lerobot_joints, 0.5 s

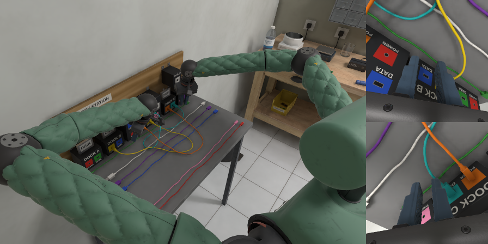R joints 101 32 -109 86 -83 70 -116, 910 -123 80, 12 6 -99, 18 98 9, 15. L joints 108 41 -116 110 -102 78 -62, 787 198 84, 26 21 -94, -74 67 -5, 24. Torso joints 588. Camera -11 442 875, 64 -40 -65, -50 -86 3
{"right_j1.pos": 101.2, "right_j2.pos": 31.8, "right_j3.pos": -109.4, "right_j4.pos": 86.3, "right_j5.pos": -83.3, "right_j6.pos": 69.8, "right_j7.pos": -116.3, "right_grip.pos": 13, "left_j1.pos": 107.9, "left_j2.pos": 40.7, "left_j3.pos": -116.2, "left_j4.pos": 110.0, "left_j5.pos": -101.7, "left_j6.pos": 77.8, "left_j7.pos": -61.7, "left_grip.pos": 22, "t1.pos": 588.1}

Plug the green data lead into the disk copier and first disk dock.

{"right_j1.pos": 100.2, "right_j2.pos": 33.8, "right_j3.pos": -108.8, "right_j4.pos": 81.7, "right_j5.pos": -75.1, "right_j6.pos": 71.2, "right_j7.pos": -106.2, "right_grip.pos": 13, "left_j1.pos": 109.6, "left_j2.pos": 47.7, "left_j3.pos": -117.9, "left_j4.pos": 113.5, "left_j5.pos": -101.1, "left_j6.pos": 81.2, "left_j7.pos": -48.7, "left_grip.pos": 22, "t1.pos": 586.8}
